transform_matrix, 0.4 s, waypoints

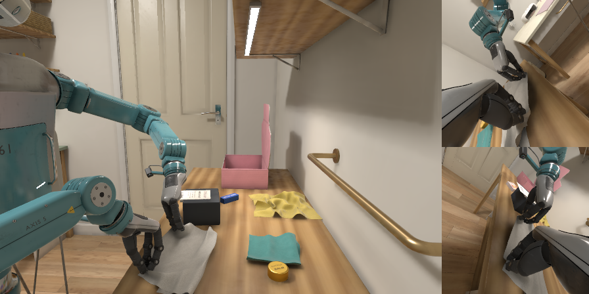R 438 -34 17, 9 -3 -100, 52 85 2, 0, tips 14 37 125, 21 49 125, 3 47 126. L 478 96 40, 22 -8 -97, -10 99 -10, 0, tips 13 -39 124, 24 -44 124, 4 -50 125. Base. Camera 637 -543 378, -7 98 -19, 100 7 0
right matrix: -0.847 0.524 0.090 0.438 0.524 0.851 -0.029 -0.034 -0.092 0.023 -0.996 0.017; gripper: 0.000; thumb: 0.014 0.037 0.125; index: 0.021 0.049 0.125; middle: 0.003 0.047 0.126
left matrix: -0.971 -0.096 0.218 0.478 -0.116 0.990 -0.079 0.096 -0.208 -0.102 -0.973 0.040; gripper: 0.000; thumb: 0.013 -0.039 0.124; index: 0.024 -0.044 0.124; middle: 0.004 -0.050 0.125
base: 0.000 0.000 0.000

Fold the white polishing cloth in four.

right matrix: -0.855 0.511 0.093 0.443 0.511 0.859 -0.028 -0.034 -0.094 0.024 -0.995 0.037; thumb: 0.016 0.049 0.122; index: 0.020 0.040 0.122; middle: 0.004 0.043 0.124
left matrix: -0.971 -0.090 0.219 0.484 -0.109 0.991 -0.075 0.098 -0.211 -0.097 -0.973 0.050; gripper: 0.001; thumb: 0.017 -0.058 0.117; index: 0.020 -0.036 0.120; middle: 0.004 -0.044 0.122
